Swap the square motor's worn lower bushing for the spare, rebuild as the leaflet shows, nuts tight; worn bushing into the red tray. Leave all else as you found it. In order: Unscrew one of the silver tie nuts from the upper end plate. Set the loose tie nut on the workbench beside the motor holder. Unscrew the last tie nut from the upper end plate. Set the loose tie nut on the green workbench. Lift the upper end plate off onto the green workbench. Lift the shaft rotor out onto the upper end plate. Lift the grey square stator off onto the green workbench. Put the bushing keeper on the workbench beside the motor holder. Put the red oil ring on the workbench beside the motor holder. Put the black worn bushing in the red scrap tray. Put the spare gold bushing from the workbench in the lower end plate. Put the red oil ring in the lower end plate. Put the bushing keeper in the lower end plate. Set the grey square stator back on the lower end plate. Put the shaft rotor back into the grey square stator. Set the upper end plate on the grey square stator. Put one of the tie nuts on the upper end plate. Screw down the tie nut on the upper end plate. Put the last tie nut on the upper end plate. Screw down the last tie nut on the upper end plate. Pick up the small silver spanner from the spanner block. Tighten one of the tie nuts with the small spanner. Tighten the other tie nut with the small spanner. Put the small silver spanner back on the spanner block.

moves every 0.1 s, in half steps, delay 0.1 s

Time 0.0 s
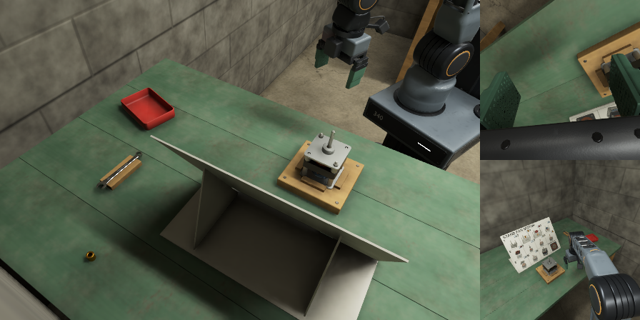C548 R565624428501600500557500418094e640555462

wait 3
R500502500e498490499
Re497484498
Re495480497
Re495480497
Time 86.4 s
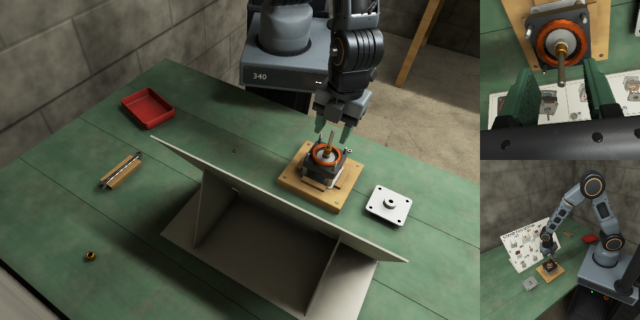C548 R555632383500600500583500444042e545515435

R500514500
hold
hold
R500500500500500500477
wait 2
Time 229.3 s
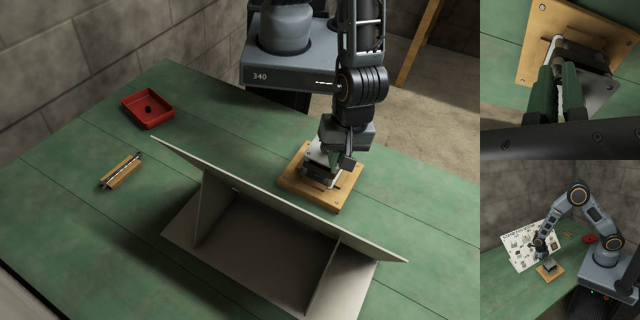C548 R557641371500600500400500503009e547524422

R500516500
R500500500
hold
hold
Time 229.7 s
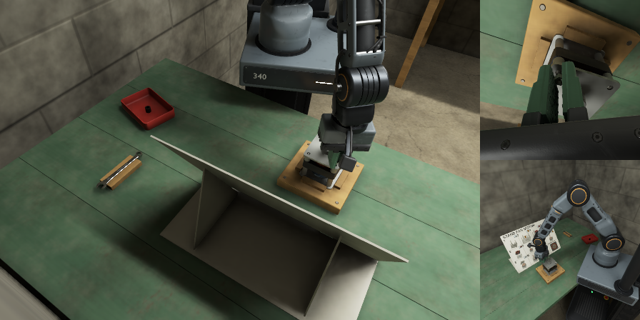C548 R557641371500600500400500503009e547524422

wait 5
R500504500
R500508500
R500512500
R500500500
hold
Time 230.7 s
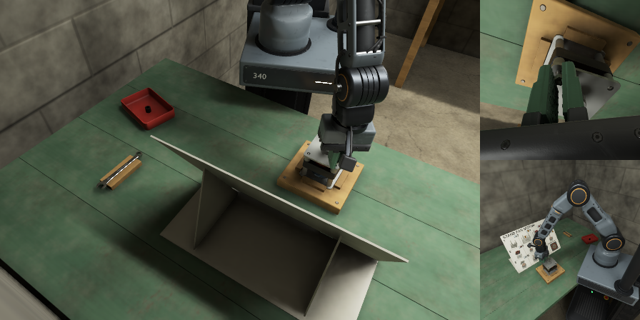C548 R557641371500600500400500503009e547525422

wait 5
R500502500
R500504500
hold
hold
R500506500
hold
R498504501
hold
R501504502
hold
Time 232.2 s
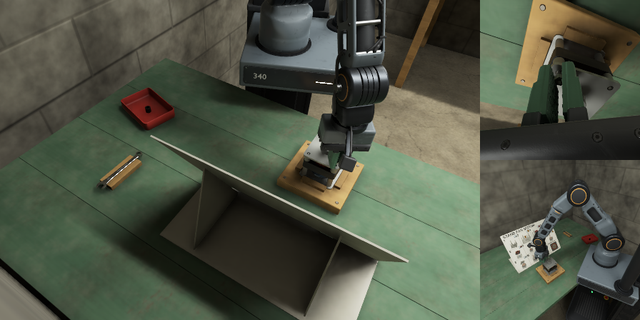C548 R557641371500600500400500503009e547524422

hold
R502504501
R504504499
R499504496
R496502499
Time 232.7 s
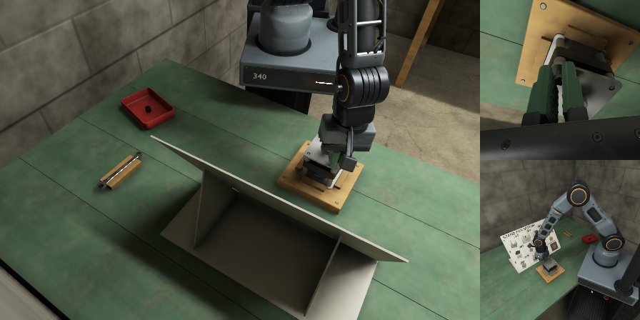C548 R558642371500600500400500503009e547525422

R498502499
hold
R499504498
hold
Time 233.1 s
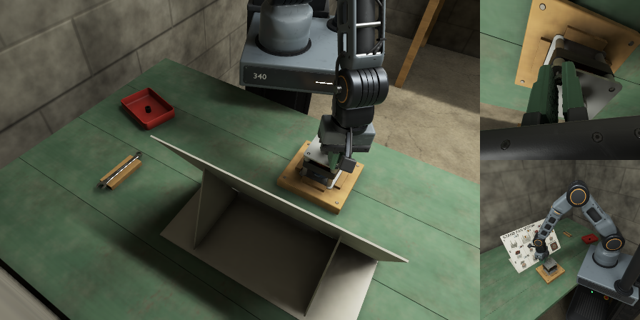C548 R558642371500600500400500503009e547525422

R500504500
R500504500500500500500
R499504498
R499504498
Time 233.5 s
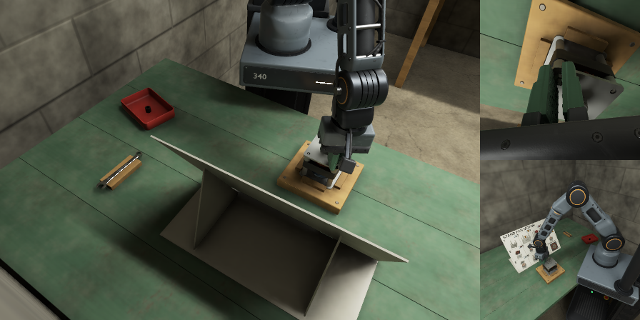C548 R558643371500600500400500503009e548525421

R500504500
R500506500
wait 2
R500504500
hold
R501504502502500501500
R500500500500500500500
